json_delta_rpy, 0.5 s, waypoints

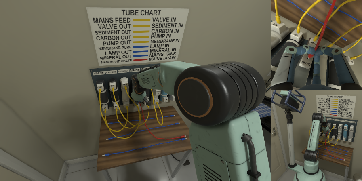R 588 107 1059, 37 -1 -93, -1 100 -2, 0, tips 0 -11 132, 1 1 132, -7 4 131. Base. Head -8 36. Camera 59 198 1547, 80 -11 -59, -14 -99 0

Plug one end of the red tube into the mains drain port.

{"arm": {"position": {"x": 18.5, "y": 0.5, "z": 0.0}, "rotation": {"roll": 0.0, "pitch": -0.2, "yaw": -0.1}, "grip": 0.24, "thumb": {"thumb_x": 0.0, "thumb_y": 26.2, "thumb_z": -27.3}, "index": {"index_x": -31.8, "index_y": -17.9, "index_z": -47.4}, "middle": {"middle_x": 30.1, "middle_y": -17.8, "middle_z": -41.2}}, "base": {"forward": 0.1, "left": 0.0, "turn_left": 0.0}, "head": {"pan": 0.1, "tilt": 0.1}}
